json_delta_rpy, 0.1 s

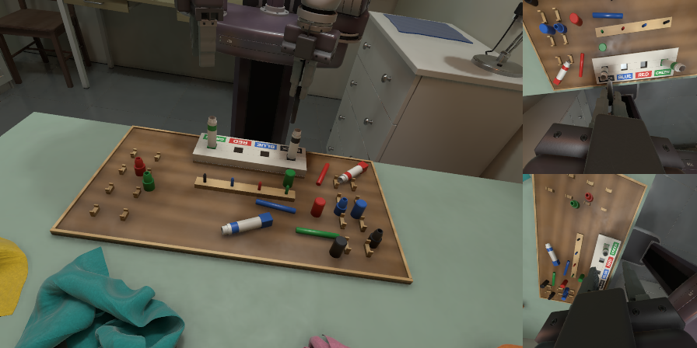R 371 -106 250, 0 0 -100, -86 -51 0, 45. L 362 95 206, 0 -1 -100, -27 -96 1, 11. Base. Camera 941 51 465, -75 -1 -66, -12 99 12

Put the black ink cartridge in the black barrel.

{"left": {"position": {"x": 2.8, "y": 3.9, "z": -1.2}, "grip": 0.00}}
